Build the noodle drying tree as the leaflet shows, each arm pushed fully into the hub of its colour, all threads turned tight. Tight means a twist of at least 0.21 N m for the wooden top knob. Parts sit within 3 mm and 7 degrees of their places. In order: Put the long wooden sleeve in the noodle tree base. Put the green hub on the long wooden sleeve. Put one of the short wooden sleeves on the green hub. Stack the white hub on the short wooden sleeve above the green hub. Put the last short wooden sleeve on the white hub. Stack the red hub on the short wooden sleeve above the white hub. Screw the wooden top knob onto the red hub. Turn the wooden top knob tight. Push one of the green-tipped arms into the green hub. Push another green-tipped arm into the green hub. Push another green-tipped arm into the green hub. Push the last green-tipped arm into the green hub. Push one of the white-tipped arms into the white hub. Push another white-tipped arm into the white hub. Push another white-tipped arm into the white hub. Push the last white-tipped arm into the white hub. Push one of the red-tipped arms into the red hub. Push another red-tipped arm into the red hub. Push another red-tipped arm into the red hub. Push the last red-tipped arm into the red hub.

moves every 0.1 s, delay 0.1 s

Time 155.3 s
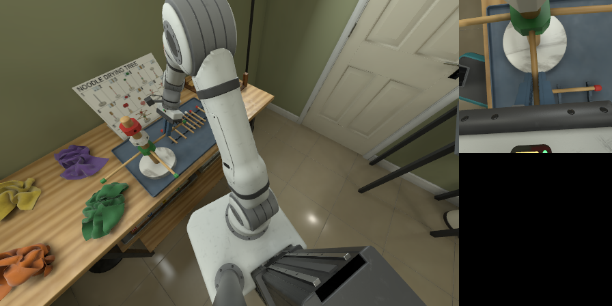C558 R426634362467587463425499566009e486527322

R497499496
R498500497
R499500498
R499500499
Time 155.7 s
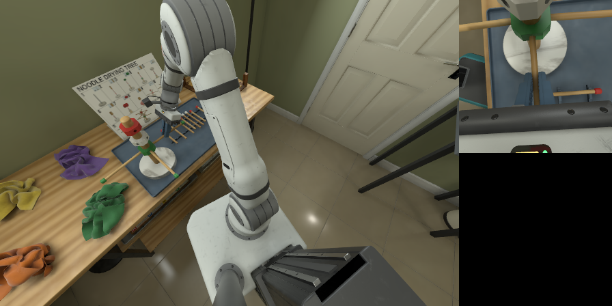C558 R425634360467587463425499566009e485527321

R499499498
hold
hold
R500500500
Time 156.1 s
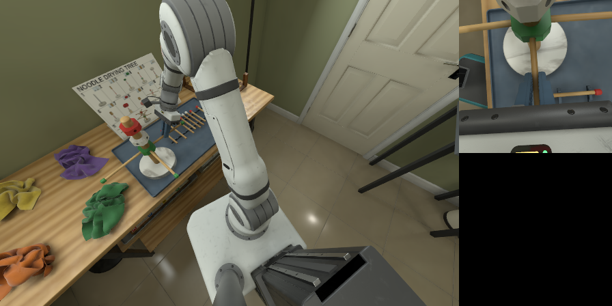C558 R425634360467587463425499566009e485526321

hold
hold
hold
hold
R499500499
hold
R500500500
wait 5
R500499500500500500510
R500499500500500500508
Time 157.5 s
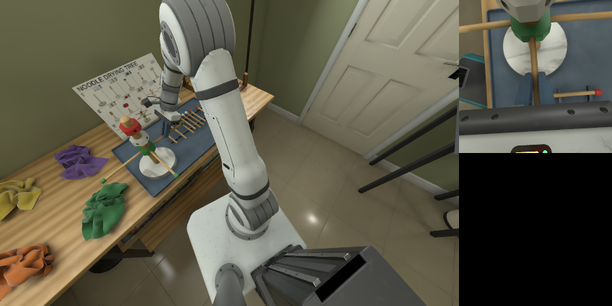C558 R424634360467587463425499566009e485527321

hold
hold
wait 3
R500492500500499500500
R500482500500497500500
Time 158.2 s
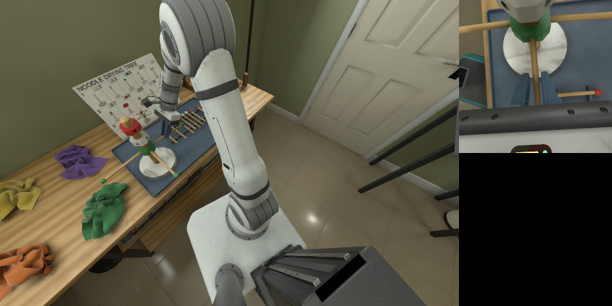C558 R424634360467587463425499566017e485527321

R499477506500488500500
R498480514500475500500
R497494527499463501500
R498508537497456501500
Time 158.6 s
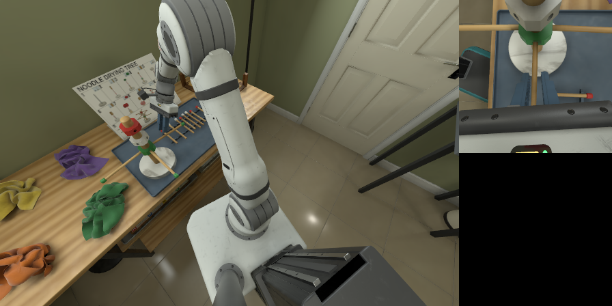C557 R424626363474587458414499552017e484527322

R501522540496454500500
R504533539497453500500
R506539533499453500500
R507542528500453500500
